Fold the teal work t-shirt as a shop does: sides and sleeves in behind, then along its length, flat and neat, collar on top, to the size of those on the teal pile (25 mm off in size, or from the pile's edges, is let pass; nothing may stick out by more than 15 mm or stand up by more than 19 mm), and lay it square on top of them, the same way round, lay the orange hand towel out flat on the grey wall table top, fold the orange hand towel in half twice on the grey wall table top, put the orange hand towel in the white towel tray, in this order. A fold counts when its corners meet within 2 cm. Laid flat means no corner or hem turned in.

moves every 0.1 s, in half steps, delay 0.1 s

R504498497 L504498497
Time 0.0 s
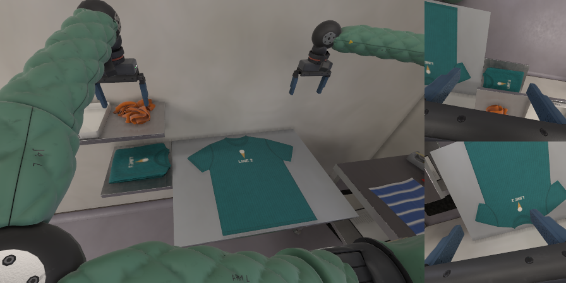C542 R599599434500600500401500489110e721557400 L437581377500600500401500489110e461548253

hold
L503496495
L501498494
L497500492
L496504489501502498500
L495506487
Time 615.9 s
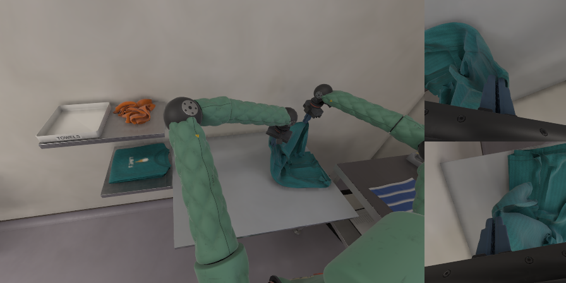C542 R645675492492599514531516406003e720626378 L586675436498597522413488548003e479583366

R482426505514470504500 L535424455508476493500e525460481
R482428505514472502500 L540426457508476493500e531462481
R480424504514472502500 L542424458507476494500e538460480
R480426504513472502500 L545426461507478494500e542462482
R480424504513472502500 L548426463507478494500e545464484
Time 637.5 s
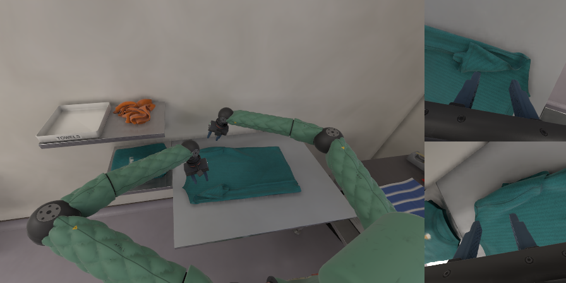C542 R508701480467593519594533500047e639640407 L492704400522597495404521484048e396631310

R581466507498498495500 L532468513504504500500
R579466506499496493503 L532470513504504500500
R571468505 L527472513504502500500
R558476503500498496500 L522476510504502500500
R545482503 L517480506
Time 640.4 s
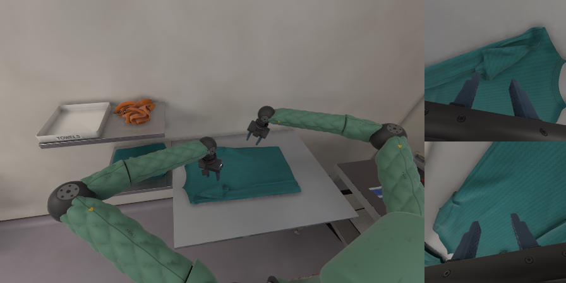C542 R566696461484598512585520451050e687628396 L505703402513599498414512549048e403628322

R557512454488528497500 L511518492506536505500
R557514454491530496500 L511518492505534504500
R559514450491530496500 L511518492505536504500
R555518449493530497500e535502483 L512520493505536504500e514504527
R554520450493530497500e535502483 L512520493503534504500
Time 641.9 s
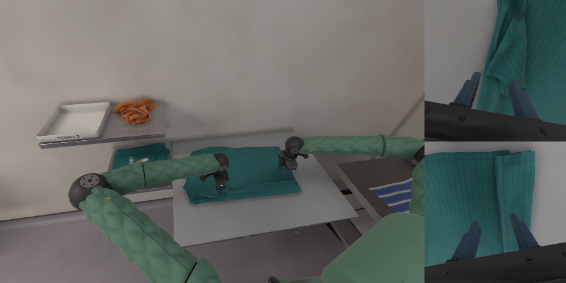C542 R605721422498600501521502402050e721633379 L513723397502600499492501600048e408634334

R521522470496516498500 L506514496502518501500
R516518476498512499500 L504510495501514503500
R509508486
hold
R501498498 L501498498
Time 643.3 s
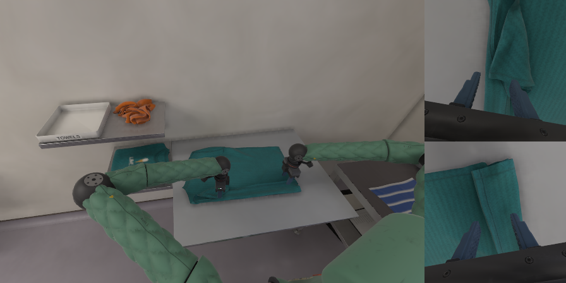C542 R608725418499600500512500401050e723634377 L514726396501600500502500600048e409635335

R499512502 L500506500
R501520503 L502514501
R501526503 L502520501
R500534504 L501526503e509510518
R499538506 L500528504500500500497e509510518
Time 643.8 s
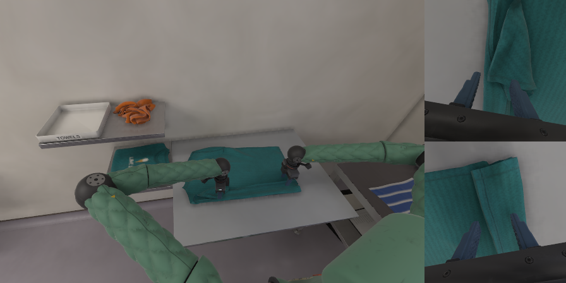C542 R608732419499600500512500401050e722638379 L514731397501600500502500600048e410637336

R499536506 L501528503
R500530504 L502524501
R500520504 L502514501
R500514500 L502510501
R501506498
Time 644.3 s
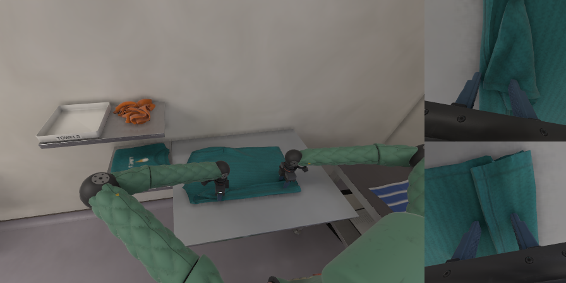C542 R608739421499600500512500401050e720641381 L514737398501600500502500600045e411640339

L501500498
R501498498
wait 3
R500498500500500500492 L500496496500500500495
R500496500500500500486 L500496496500500500490
R500496500 L500498496
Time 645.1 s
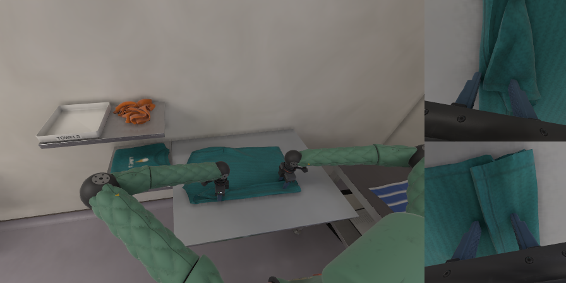C542 R608740421499600500512500401036e720642381 L514737398501600500502500600036e410640338

R502496501500500500494 L503498495502500501492
R502498501 L501498494
R500498500500500500494 L501496494500502500495
R500498500
R500496500501500498494 L502498496500500500494
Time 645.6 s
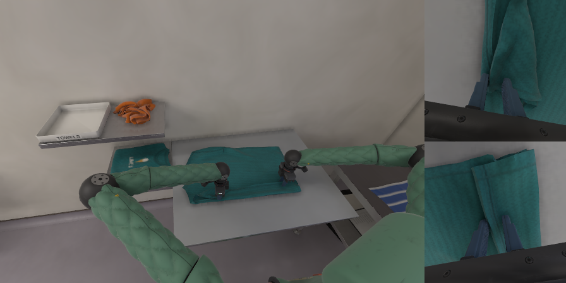C542 R608740421499600500512500401024e720642381 L514737397501600500503500600023e410640338

R502496501 L501498494
R499498502500500500494 L501498494500500500494
Re489502508 L500496496
R500498500500500500496 L502496496500500500497
R502496501 L501498494
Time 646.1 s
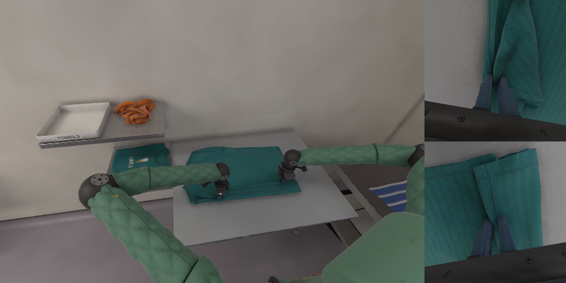C542 R607739422500600500512500401006e719641382 L514737396501600500502500600007e410640338

R502498501500500500495 L501500494500500500495
R501496498
hold
hold
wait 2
R501494498 L499490502500498500500
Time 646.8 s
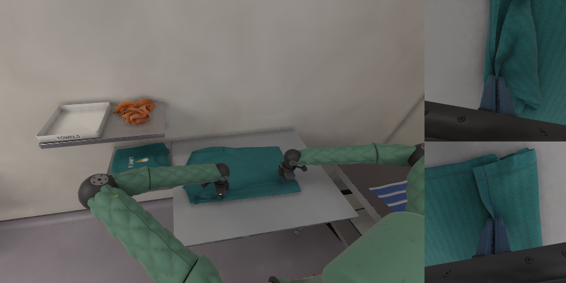C542 R608739422500600500512500401003e719641381 L514738396501600500502500600002e410640337

R501488498 L498482504500496500500
R500484500 L497474505500494500500
R500480500 L497468507500492500500
R502474501 L494458513500490500500
R502470501 L493454514500488500500e503478499
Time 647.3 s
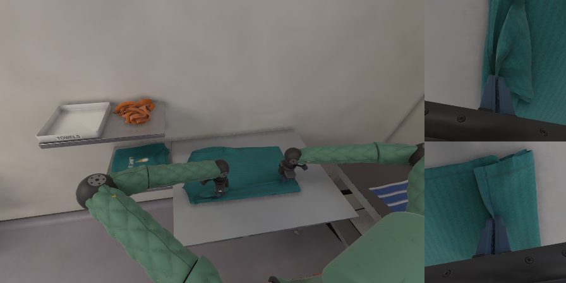C542 R608736423500600500512500401003e720639381 L513731398501600500496500600002e409638336

R500472500e495490502 L494456513500488500500e505482503
R500476500 L496462509500490500500e504488502
R500482500 L497472505500494500500
R502488501 L497480505500496500500
hold
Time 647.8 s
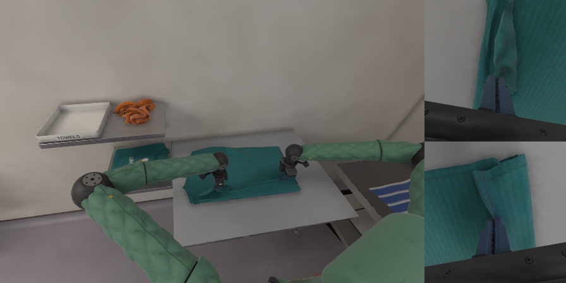C542 R607731423500600500512500401003e720637380 L512723401501600500489500599002e409634334

L500494500
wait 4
R501496498 L499492502502496501500
R500496500 L497484507502492501500
R499494502 L492476516502488501500
R501494503 L490472522502484501500
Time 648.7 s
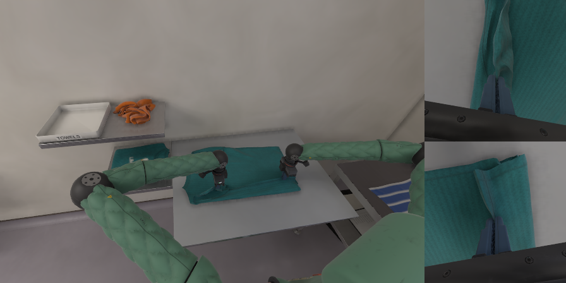C542 R607730423500600499512500401003e720637380 L511721403501600501485499599002e409633334

R500494504 L486468529502480501500
R499494506 L483466536503476499500
R500494509 L481470544503472499500e508490511
R499494511502500501500 L480476548504470500500e511490514
R499496511504500502500 L480488552506468501500e515496520
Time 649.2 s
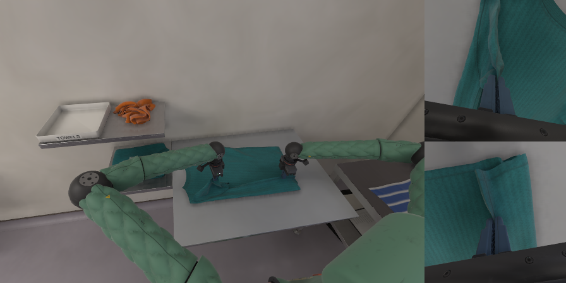C542 R607729426500600500512500401003e719636381 L506713412501600503464498593002e409630334

R499498511504500500500 L481500551506468501500e514504522
R498498513506500501500 L482508551507468499500e515508525
R498498513506500501500 L482512551507468499500
R500498513506500501500 L481516551507468499500
R500500513506500501500 L483518550507470499500
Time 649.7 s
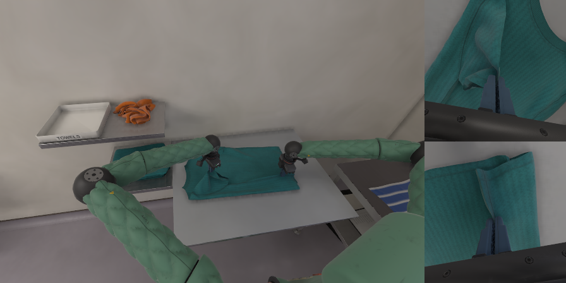C542 R607729429499600504512504401003e719636381 L501715426500600508439494579002e411631337

R498502513508500502500 L484520548506472496500
R498502513508500502500 L487524547508476493500e515518525
R499504511508500502500 L488528545509478491500
R499506511506500501500 L489532541508480493500
R500508509506500501500 L491530533507484494500
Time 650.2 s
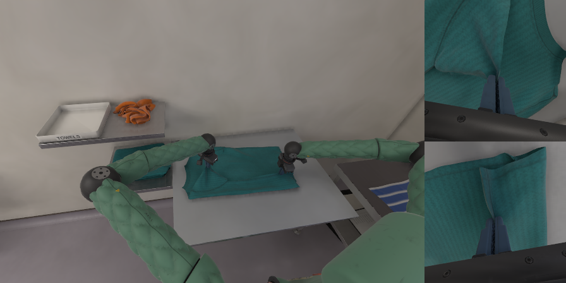C542 R606731433498599510512511401003e719637381 L497722439503599514422494562002e413635341

R501508507 L493524525507486494500
R501506503504500500500 L497520516504488495500
R499502502 L498514510504492497500
R500500500 L499504506
hold
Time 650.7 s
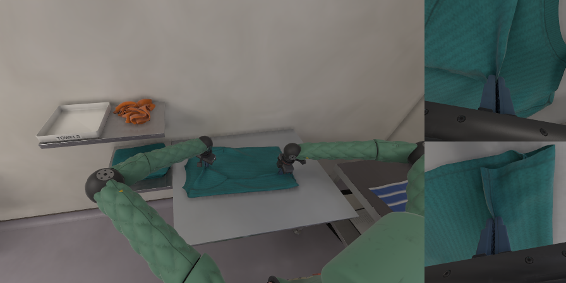C542 R606733435498599513512514402003e718638382 L496729445505598518416494554002e413639342

hold
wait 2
R502498501502500501500 L501500503501500498500
R501500503504500502500 L499504506
R501502503506500501500 L499508511504500497500
R500502504506500501500 L499510515
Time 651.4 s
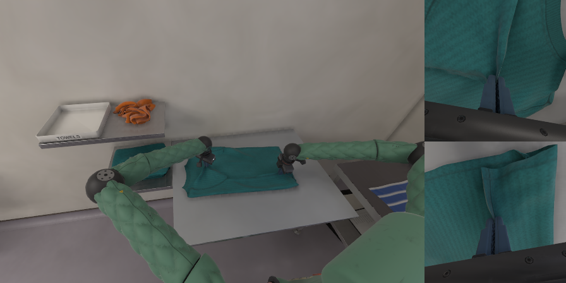C542 R606733436498599515512515402003e719639382 L495730447506598519416495554002e413640342

R499506506508500502500e489504508 L498514519506500496500e515514520
R500508509508500502500 L500518520
R498510508 L499520515504498497500
R500510504 L499518511
R501508503 L501514507
